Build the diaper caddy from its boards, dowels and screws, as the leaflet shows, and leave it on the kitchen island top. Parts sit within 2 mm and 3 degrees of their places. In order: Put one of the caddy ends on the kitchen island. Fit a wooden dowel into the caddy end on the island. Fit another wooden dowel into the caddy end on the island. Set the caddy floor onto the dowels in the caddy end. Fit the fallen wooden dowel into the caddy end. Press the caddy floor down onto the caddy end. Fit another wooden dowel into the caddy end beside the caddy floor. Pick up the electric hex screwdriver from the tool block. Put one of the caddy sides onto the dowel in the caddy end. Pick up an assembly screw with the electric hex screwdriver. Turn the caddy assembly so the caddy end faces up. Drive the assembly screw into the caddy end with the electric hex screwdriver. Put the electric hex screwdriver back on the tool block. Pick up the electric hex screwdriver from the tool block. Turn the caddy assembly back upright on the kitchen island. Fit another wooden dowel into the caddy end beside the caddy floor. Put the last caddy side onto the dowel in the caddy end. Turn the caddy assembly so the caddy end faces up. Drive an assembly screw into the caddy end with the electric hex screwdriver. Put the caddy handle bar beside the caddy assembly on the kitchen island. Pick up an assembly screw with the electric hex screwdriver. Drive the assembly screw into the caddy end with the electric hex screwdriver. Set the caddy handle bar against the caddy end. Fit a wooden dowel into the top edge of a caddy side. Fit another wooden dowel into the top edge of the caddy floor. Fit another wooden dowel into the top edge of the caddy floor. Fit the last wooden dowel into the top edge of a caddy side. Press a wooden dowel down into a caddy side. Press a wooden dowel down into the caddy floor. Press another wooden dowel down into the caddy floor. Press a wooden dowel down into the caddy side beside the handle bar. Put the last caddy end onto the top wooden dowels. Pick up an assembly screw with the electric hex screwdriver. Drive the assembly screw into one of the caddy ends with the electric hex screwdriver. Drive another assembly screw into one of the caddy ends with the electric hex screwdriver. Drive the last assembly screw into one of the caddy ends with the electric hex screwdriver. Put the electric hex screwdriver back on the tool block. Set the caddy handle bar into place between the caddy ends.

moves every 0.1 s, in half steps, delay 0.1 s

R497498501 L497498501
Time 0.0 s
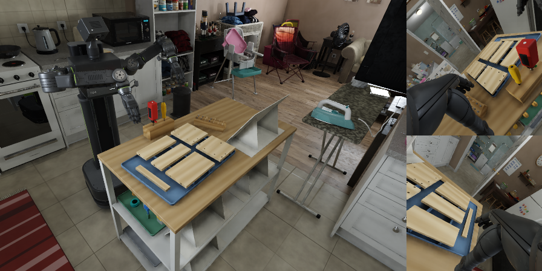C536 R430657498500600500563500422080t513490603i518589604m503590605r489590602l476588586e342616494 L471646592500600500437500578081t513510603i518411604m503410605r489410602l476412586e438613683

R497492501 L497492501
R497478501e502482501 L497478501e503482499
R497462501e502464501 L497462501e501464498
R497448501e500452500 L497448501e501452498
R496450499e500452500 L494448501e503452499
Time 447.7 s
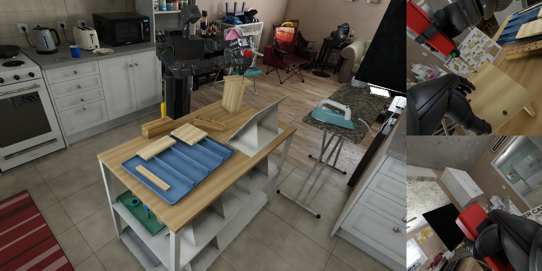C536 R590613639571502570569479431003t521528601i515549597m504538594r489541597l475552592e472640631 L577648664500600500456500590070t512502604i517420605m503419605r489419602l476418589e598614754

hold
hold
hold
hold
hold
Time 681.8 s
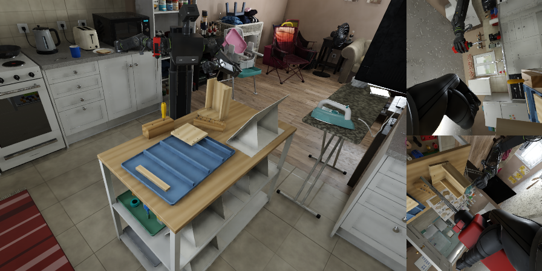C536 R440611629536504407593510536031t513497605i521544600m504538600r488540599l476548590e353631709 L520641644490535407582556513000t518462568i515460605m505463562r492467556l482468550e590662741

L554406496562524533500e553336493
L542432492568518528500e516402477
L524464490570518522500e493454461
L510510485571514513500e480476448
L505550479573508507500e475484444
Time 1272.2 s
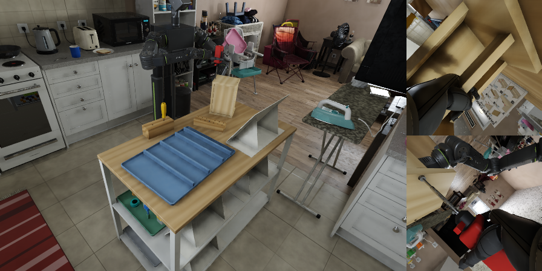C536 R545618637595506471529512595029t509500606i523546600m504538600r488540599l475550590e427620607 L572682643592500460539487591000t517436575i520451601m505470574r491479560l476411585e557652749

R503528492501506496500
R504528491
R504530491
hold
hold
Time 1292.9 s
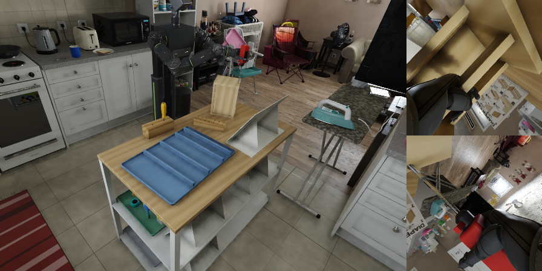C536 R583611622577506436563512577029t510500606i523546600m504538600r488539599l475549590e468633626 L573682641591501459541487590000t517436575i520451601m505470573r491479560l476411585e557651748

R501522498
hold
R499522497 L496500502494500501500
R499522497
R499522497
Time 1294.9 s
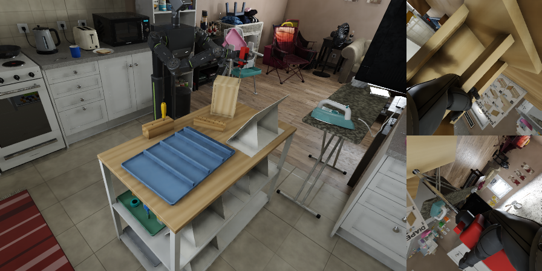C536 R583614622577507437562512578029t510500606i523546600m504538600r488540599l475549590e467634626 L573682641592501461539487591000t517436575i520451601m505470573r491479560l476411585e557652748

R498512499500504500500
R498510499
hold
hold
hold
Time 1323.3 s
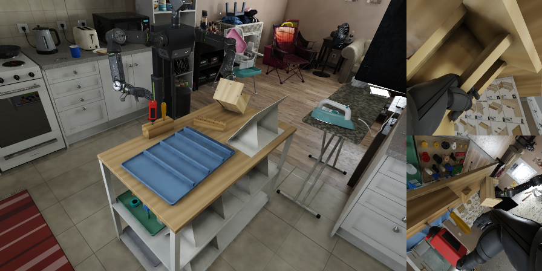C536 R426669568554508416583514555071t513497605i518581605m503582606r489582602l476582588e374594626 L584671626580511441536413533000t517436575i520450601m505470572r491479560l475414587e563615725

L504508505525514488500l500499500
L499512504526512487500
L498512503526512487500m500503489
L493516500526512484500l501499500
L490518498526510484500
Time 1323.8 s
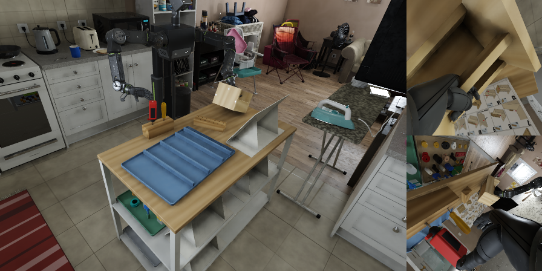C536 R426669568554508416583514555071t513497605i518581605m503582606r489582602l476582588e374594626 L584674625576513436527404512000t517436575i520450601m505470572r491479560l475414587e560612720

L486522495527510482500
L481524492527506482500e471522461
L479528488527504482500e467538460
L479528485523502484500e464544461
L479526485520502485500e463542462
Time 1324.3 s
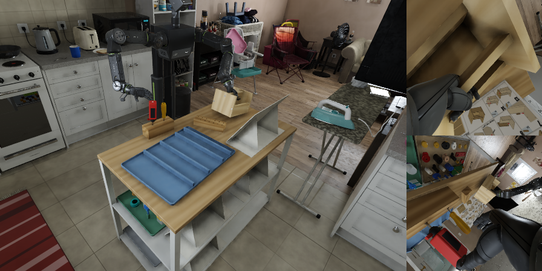C536 R426669568554508416583514555071t513497605i518581605m503582606r489582602l476582588e374594626 L581681622575514435512401492000t517436575i520450601m505470572r491479560l476413586e554617712

L482522487515502489500e465530463
L486518493513500492500
L491512496508500496500
L493508500504500498500
hold
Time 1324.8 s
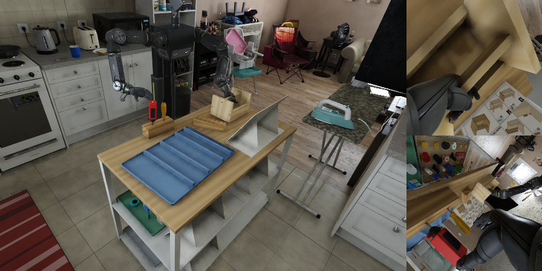C536 R426669568554508416583514555071t513497605i518581605m503582606r489582602l476582588e374594626 L578685619576515437504402481000t517436575i520450601m505470572r491479560l476413586e548621706

L498500503
hold
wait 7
L501498506t504492487i498508497m500503494r500502497l500501501
Lt500500498i500500501m500500499r500500499l499500500
Lt499502499i501498501m500499500r500499500l500500499
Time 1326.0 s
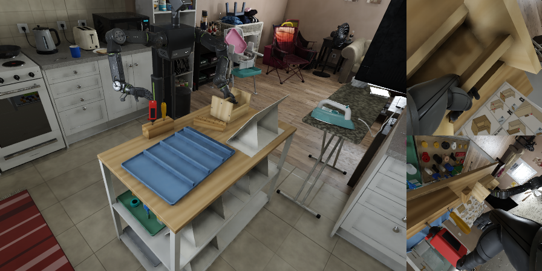C536 R426669568554508416583514555071t513497605i518581605m503582606r489582602l476582588e374594626 L578685619576515437503402481000t517436575i520450601m505470573r491479561l476413586e547622705

Lt498503500i501498501m499499499r500499500
Lt499503501i500498501m499498499l501500500
Lt498504502i499498501m499498500r499500500l500501500
Lt495526521i498488503m499486516r500481527l500498499
Lt493554529i495478503m499474524r500460537l499496498
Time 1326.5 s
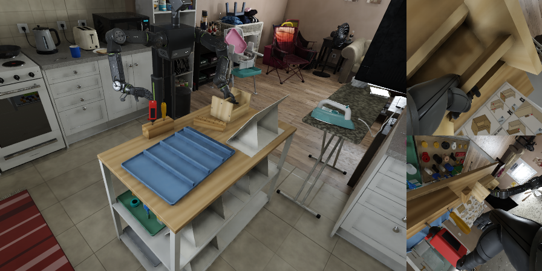C536 R426669568554508416583514555071t513497605i518581605m503582606r489582602l476582588e374594626 L578686619576515437504402482000t518437573i523445603m504468576r490476564l477416587e547622706

Lt494567527i494475502m498467525r499445533
Lt496560513i495479499m499475514r499459515l500497498
Lt500522502i494488498m500482506r499484503
Lt500500501i495495498m500488503l500499500
Li497500499
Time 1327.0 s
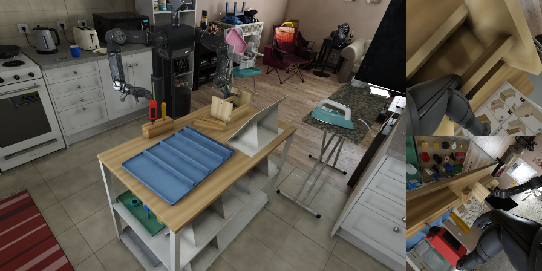C536 R426669568554508416583514555071t513497605i518581605m503582606r489582602l476582588e374594626 L578685619576515437504402482067t512503603i515415605m503433604r490424602l476412586e547621706

Lt500495501i498504499m500495501r500501500
Li499505500
Li499506500
Lt500499500i500505500l500501501
Li501505500l501501501
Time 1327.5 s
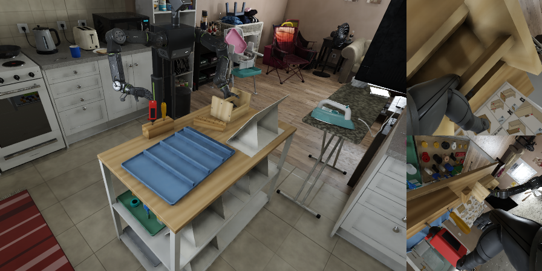C536 R426669568554508416583514555071t513497605i518581605m503582606r489582602l476582588e374594626 L578685619576515437504402482059t512496604i513421604m503426605r490426602l476411585e548621706

Li502504501
Li502504501
Li502504501l500501501
hold
Li502501501
Li502500501
Li502500501
Li502500500
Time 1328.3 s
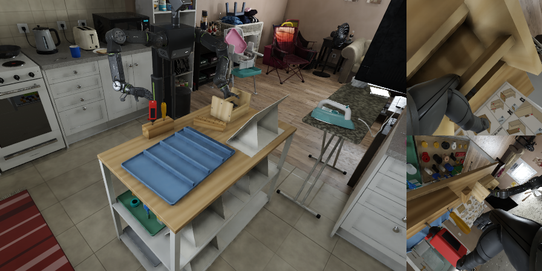C536 R426669568554508416583514555071t513497605i518581605m503582606r489582602l476582588e374594626 L578685619576515437504402482057t512495604i518426606m503426605r490426602l476413586e548621706

L499498504l500499500
L488498511506502509500i500499500
L474496521510502517500t501500500
L456490535516500523500i499499500
L443484548519500525500
L435476555517500521500i499501500
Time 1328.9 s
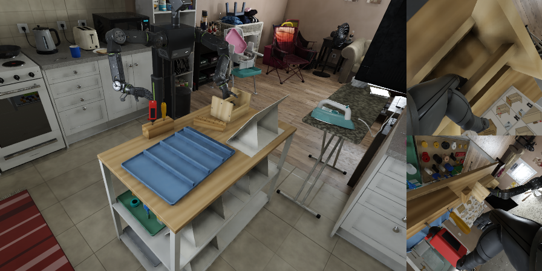C536 R426669568554508416583514555071t513497605i518581605m503582606r489582602l476582588e374594626 L572685624573527438515404475057t513495604i518425606m503426605r490426602l476412586e551618709

L433470558514500519500
L434464557510500514500e523456523
L434460557508500510500i500501500e520458521
L439454553507500507500
L444448549505498506500
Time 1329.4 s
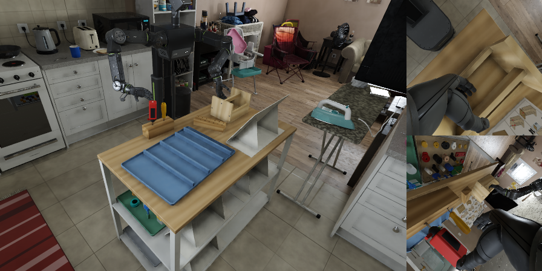C536 R426669568554508416583514555071t513497605i518581605m503582606r489582602l476582588e374594626 L558678635570539440524408468057t513495604i517426606m503426605r490426602l476412586e557609714

L455446540
L464450531e503458507
L475458522502500501500e496452499
L484470516e492458494
L492482509l500501500
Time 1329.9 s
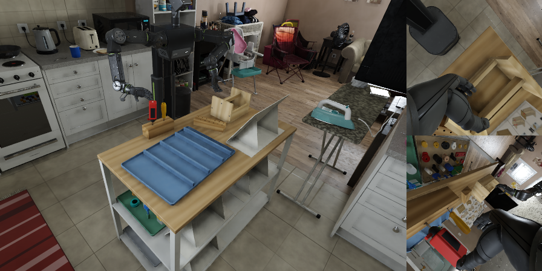C536 R426669568554508416583514555071t513497605i518581605m503582606r489582602l476582588e374594626 L550668641569541441526409466057t513495604i517426606m503426605r490426602l476412586e558600717

Ll500502501
hold
Ll500501501
Ll500502501
Ll500504502
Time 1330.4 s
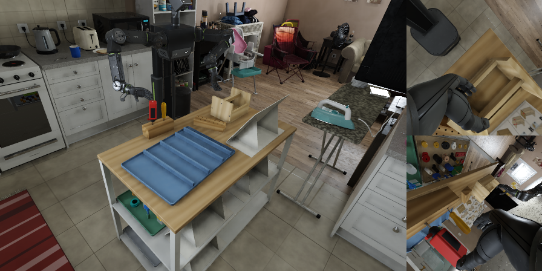C536 R426669568554508416583514555071t513497605i518581605m503582606r489582602l476582588e374594626 L550667642569542441526410466057t513495604i517426606m503426605r490426602l476416588e557599716

Ll500505502
Ll500504502
Ll500504502
Ll500504502
hold
Ll501504501
R501498503t500501500i500497500m500499500r500499500l501498501
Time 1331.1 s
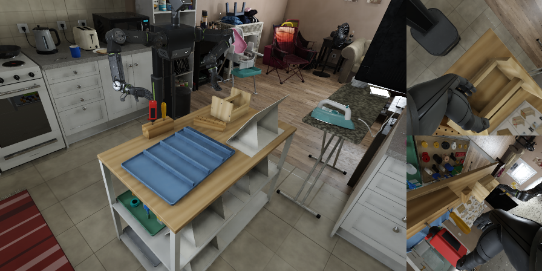C536 R426669568554508416583514555071t513497605i517581605m503581606r489582602l476582588e374594626 L550667642569542441526410466057t513495604i517426606m503426605r490426602l477424591e557599716

R507494486501504503500t500503501m501500500r500497500
R521486463501510506500t500518501i500490501m500496500
R534462441503514509500t500502500i500499501m500498500
R547436428505516511500t500513500i500493501m500497500
R566416433507512507500t500492499i500504500m500500499
R584412446507510505500i500503499
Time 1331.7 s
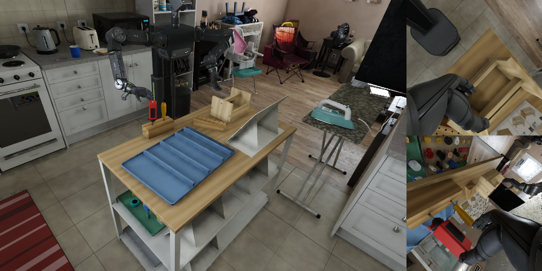C536 R432663558547512413586517548056t513508605i517574606m503579606r489579602l477580589e375591626 L550667642569542441526410466057t513495604i517426606m503426605r490426602l477425591e557599716

R602422461506506499500e510496492 L499498504
R615436470503506495500e509520487
R625450470506512492500
R623460466511520491500
R585470462522530493500
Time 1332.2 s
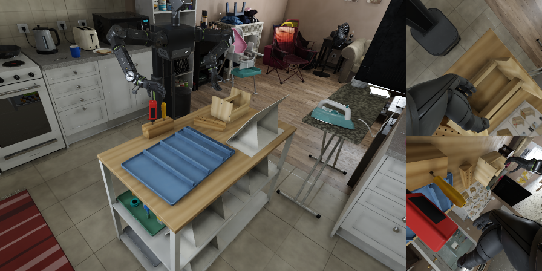C536 R455649548541516410589514543066t513500605i518579605m503579605r489579602l477580589e376597624 L550667642569542441526410466057t513495604i517426606m503426605r490426602l477425591e557599716

R535482461532534496500
R492492463540536498500e510520490
R459502472552532502500e539406486
R438508484564526503500e597308482
R434498503572516501500
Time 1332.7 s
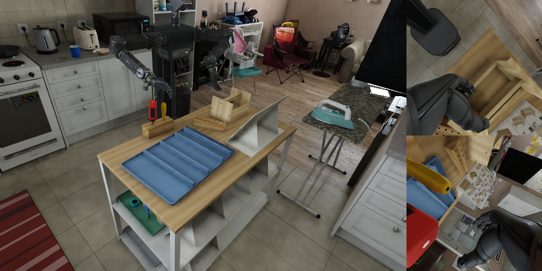C536 R457648539519541411597503522066t513500605i518579605m503579605r489579602l477580589e381592621 L550667642569542441526410466057t513495604i517426606m503426605r490426602l477425591e557598716

R440488524578508500500
R447472541579500501500
R452466552580496504500e604428508
R460480548564496506500e552472502
R468506536546498507500e513502495
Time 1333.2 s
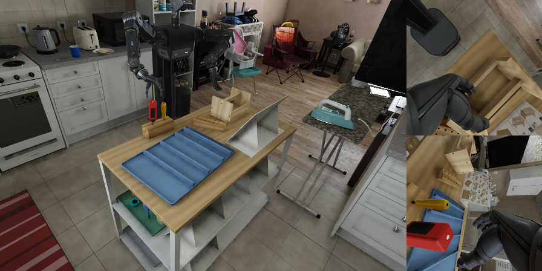C536 R446646546516582445598493518066t513500605i517579605m503579605r489579602l477580589e408565622 L550667642569542441526410466057t513495604i517426606m503426605r490426602l477425591e557598716

R480526522e494520488
R490530510510500502500e487524486
R498520506
hold
R499502504
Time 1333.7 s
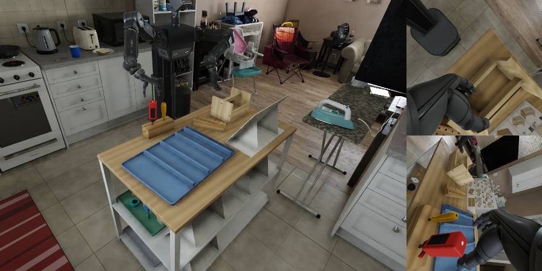C536 R442651549514590458598492517066t513500605i518579605m503579605r489579602l477580589e406568620 L550667642569542441526410466057t513495604i517426606m503426605r490426602l477425591e557598716

hold
hold
hold
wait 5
R500506500
R502514497
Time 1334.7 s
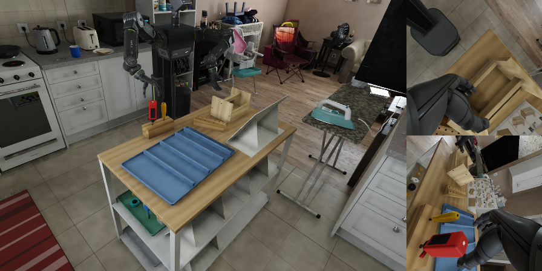C536 R442651549514589458598492517066t513500605i517579605m503579605r489579602l477580589e406568620 L550667642569542441526410466057t513495604i517426606m503426605r490426602l477425591e557598716

R504528491
R506534487500498500500
R506534487
R504530491
R505520493
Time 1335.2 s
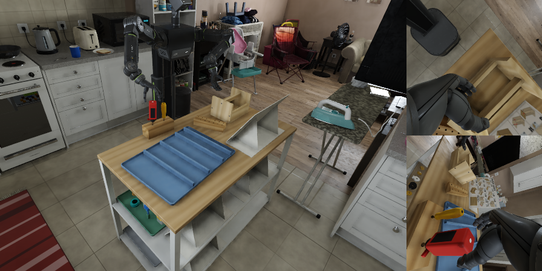C536 R443658546515590458598492518066t513500605i517579605m503579605r489579602l477580589e407575616 L550667642569542441526410466057t513495604i517426606m503426605r490426602l477425591e557598716

R502514497
hold
hold
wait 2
Rt500504499i500494500m500494500r500495500l500488502
Rt500510499i500488500m500488500r500489500l500483502
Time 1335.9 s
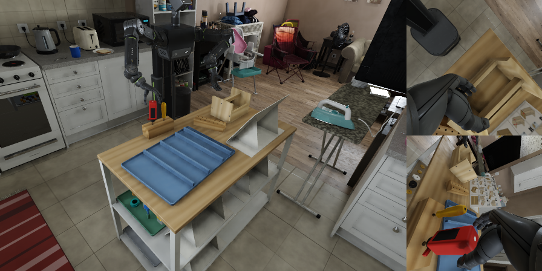C536 R444661545515590458598492518066t513500605i517579605m503579605r489579602l477580590e407577615 L550667642569542441526410466057t513495604i517426606m503426605r490426602l477425591e557598716

Rt500511500i500487500m500488501r500489500
Rt500513500i500488500m500488500r500488500l500494500
Rt500503500i500499500m500500501r500494500l500501500
Rt500506500i500498500m500500499r500495500l500501500
Rt500510498i500496499m500499499r500497500l500499500
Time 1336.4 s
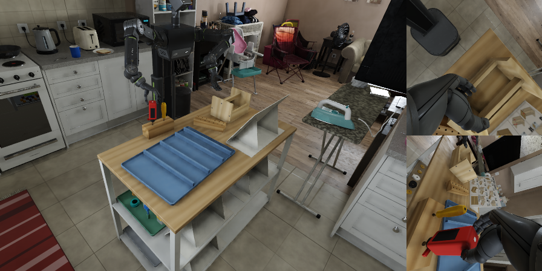C536 R444661545515590458598492518041t513512604i517565605m503567606r489565602l477565591e407577615 L550667642569542441526410466057t513495604i517426606m503426605r490426602l477425591e557598716

Rt500512498i500493499m500496499r500497500
Rt500512498i500493499r500497500l500497500
Rm500495500r500497500
Rt501511499l500498500
Ri500493499
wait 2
R501498503500506500500
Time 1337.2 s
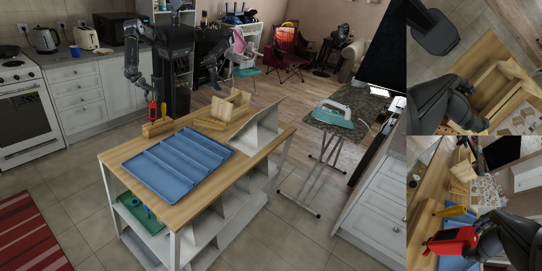C536 R444661545515590458598492518038t513514604i518564605m503566605r489559602l477561591e407577615 L550667642569542441526410466057t513495604i517426606m503426605r490426602l477425591e557598716

R501498503500514500500
R502498504500520500500
R502496504500524500500
R502498504500530500500
R502498504498536499500
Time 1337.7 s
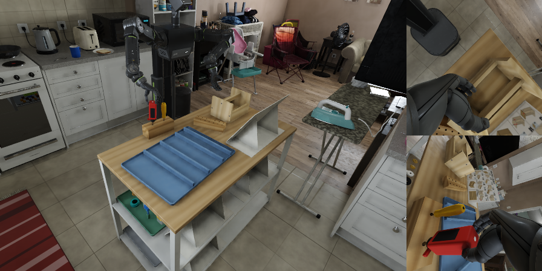C536 R444661545508590456600492504038t512514605i518564605m503566605r489559602l477561591e406574617 L550667642569542441526410466057t513495604i517426606m503426605r490426602l477425591e557598716

R502498504498542499500
R502498504500544500500
R502498504500544500500
R503498502500544500500t503512498 L501500503
R503498502500544500500
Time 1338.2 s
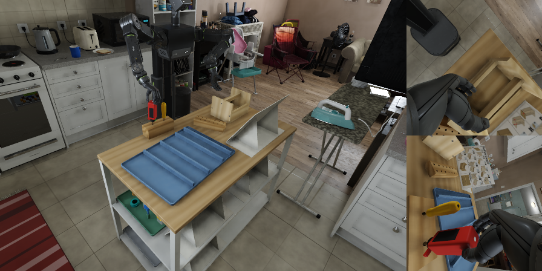C536 R444661545494589455596492472038t512514605i518564605m503566605r489559602l477561591e399573619 L550667642569542441526410466057t513495604i517426606m503426605r490426602l477425591e557598716

R502498504500544500500
R504498505500544500500e420582503
R504498505500544500500
R503498502500544500500
R502498501500542500500
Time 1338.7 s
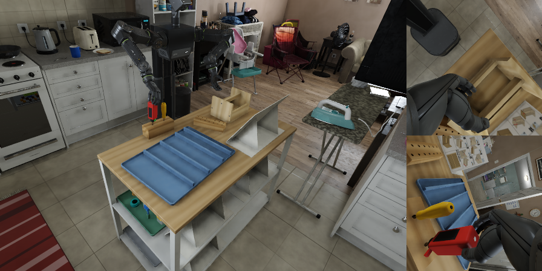C536 R444661545480590460582493443038t513514604i518564605m503565605r489559602l477561591e385587620 L550667642569542441526410466057t513495604i517426606m503426605r490426602l477425591e557599716

R501498503498530499500
hold
hold
hold
hold
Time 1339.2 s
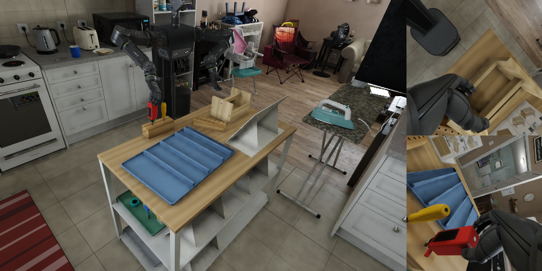C536 R444661545476589463574492433038t513514604i518564605m503565605r489559602l477561591e384591620 L550667642569542441526410466057t513495604i517426606m503426605r490426602l477425591e557598716

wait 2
Rt501509499i499495500m500497499
Rt500503500i500498500m500499500
Rt500499500i500501500m500501500r500501500l500501500
Rt500499500m500501500r500502500l500502500
Rt500498500i500502500m500502500r500503500l500503500
Rt500498500i500502500m500503500r500503500l500503500
Rt500494500i500506500m500506500r500507500l500507500
Rt500490500i500511500m500510500r500515500l500513500
Rt500488500i500513500m500512500r500516500l500514498
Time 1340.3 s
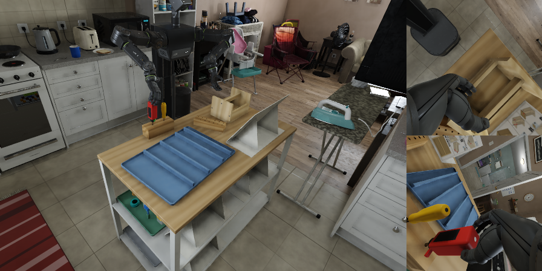C536 R444661545476589463574492433048t513509605i518569605m503571605r489565602l477567592e384591620 L550667642569542441526410466057t513495604i517426606m503426605r490426602l477425591e557598716

Rm500508500r500514500
Rl500505498
hold
R499494504
R501478506
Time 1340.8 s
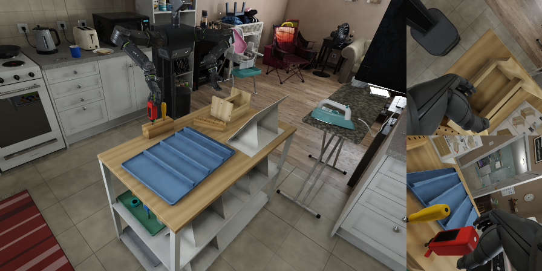C536 R444661545476589463574492433069t513498605i518580605m503580605r489581603l477580590e384591620 L550667642569542441526410466057t513495604i517426606m503426605r490426602l477425591e557598716

R502458511
R500436522
R493422531
R470432547
R446452560
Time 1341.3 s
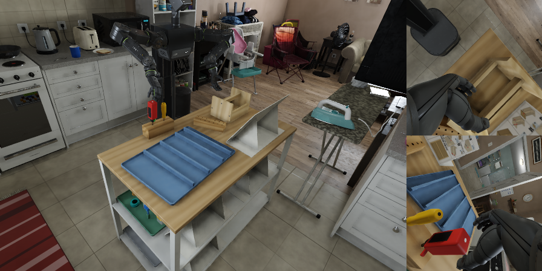C536 R444650548476589462574492433069t513498605i518580605m503580605r489581603l476581589e381582625 L550667642569542441526410466057t513495604i517426606m503426605r490426602l477425591e557598716

R429472568
R422482570
R421488572
R424488571
R435490562
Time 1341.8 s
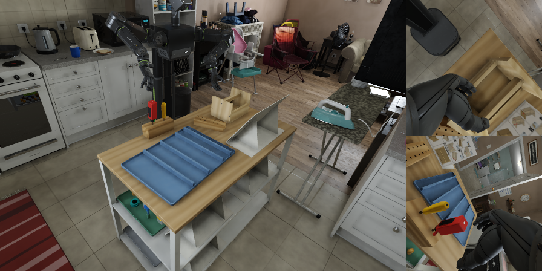C536 R429645562476589462574491433069t513498605i518580605m503580605r489581603l476581589e372571640 L550667642569542441526410466057t513495604i517426606m503426605r490426602l477425591e557599716

R451492546
R471496528
hold
hold
hold
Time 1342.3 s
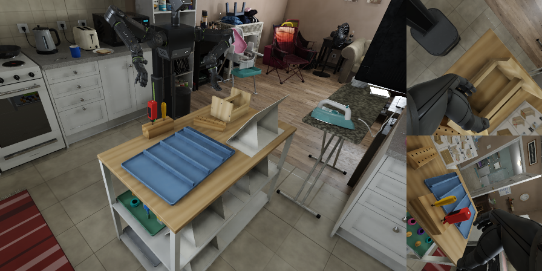C536 R421644569476589462574492433069t513498605i518580605m503580605r489581603l476581589e369567647 L550667642569542441526410466057t513495604i517426606m503426605r490426602l477425591e557599716

hold
hold
hold
R499498504
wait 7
R505500496499486502500t500502500i500499500r500499499
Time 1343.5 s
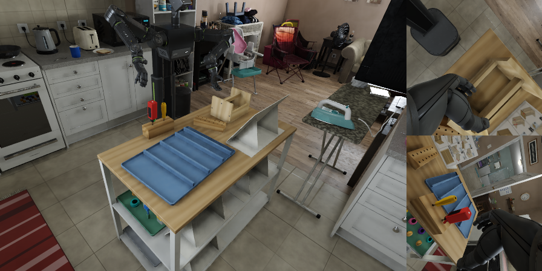C536 R421644570476589463574492433069t513498605i518580605m503580605r489581603l476581589e370567647 L550667642569542441526410466057t513495604i517426606m503426605r490426602l477425591e557599716

R512502489496472502500t500508501i500496501m500498500
R522506479495452504500t500503500i500498500m500499500
R529510472492438504500t500499500i500501500
R534510465491428503500
R535512463491426503500i500501500
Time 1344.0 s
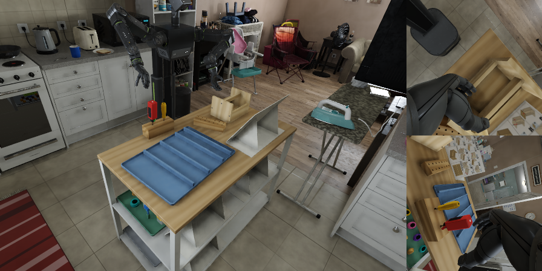C536 R426645564488587453592492462066t513500605i518580606m503579605r489580602l476581589e377563642 L550667642569542441526410466057t513495604i517426606m503426605r490426602l477425591e557599716

R533510462491424503500
R532512464491424503500
R532512464492424504500
R532514464492426504500
R532514464492426504500
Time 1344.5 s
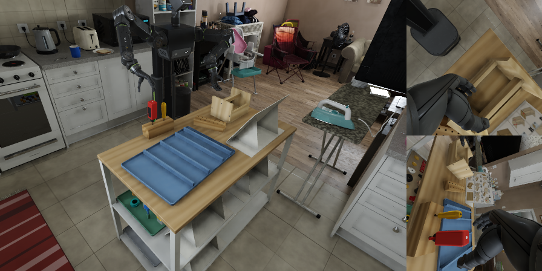C536 R435648555514584448598495517067t513499605i518579606m503579605r489580602l476581589e390566628 L550667642569542441526410466057t513495604i517426606m503426605r490426602l477425591e557598716

R532512464491428503500
R527510468491436503500
R521508473493448503500
R515504481494462501500
R512502489496474502500
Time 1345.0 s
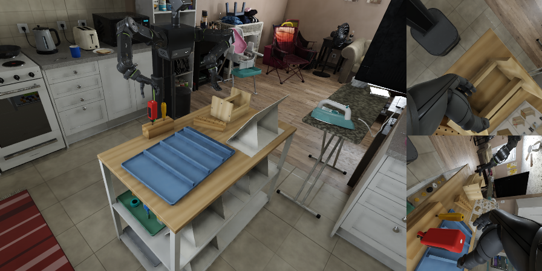C536 R441651548534582455581499559067t513499605i518579606m503579605r489580602l476581589e398579617 L550667642569542441526410466057t513495604i517426606m503426605r490426602l477425591e557598717

R507500497497486501500
hold
hold
hold
hold
hold
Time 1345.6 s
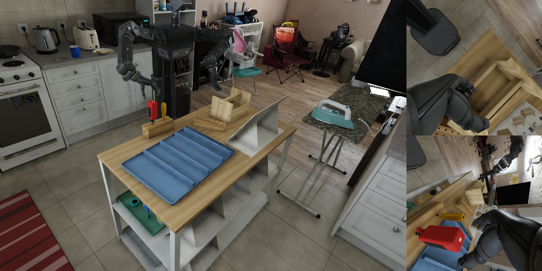C536 R442651547536582456577500564067t513499605i518579606m503579605r489580602l476581589e400581615 L550667642569542441526410466057t513495604i517426606m503426605r490426602l477425591e557598717

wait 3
R501506503
R502516501
R503530499
R504536498
R501536498
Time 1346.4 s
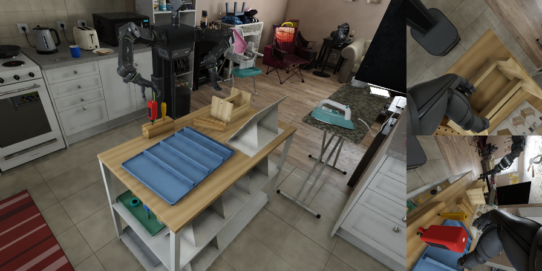C536 R442655546536582456577500564067t513499605i518579606m503579605r489580602l476581589e401584614 L550667642569542441526410466057t513495604i517426606m503426605r490426602l477425591e557598716

R501530498
R502522501
R502514501
R501506503498500499500
hold
